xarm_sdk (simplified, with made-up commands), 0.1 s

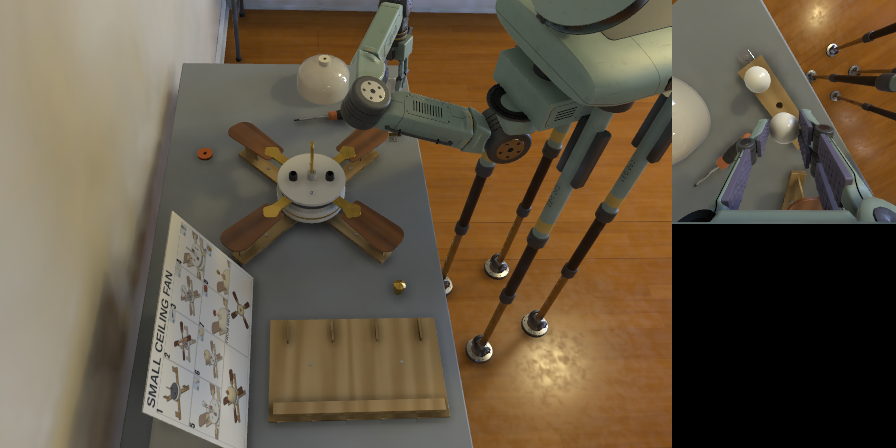R 325 -383 897, -5 8 -100, -58 81 9, 36. Base. Camera 1072 824 2042, -27 -54 -79, -92 39 5
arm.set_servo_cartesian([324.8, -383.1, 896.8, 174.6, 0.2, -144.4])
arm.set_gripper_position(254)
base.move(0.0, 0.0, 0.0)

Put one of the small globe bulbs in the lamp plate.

arm.set_servo_cartesian([338.4, -371.7, 904.8, 178.1, -0.2, -134.6])
arm.set_gripper_position(242)
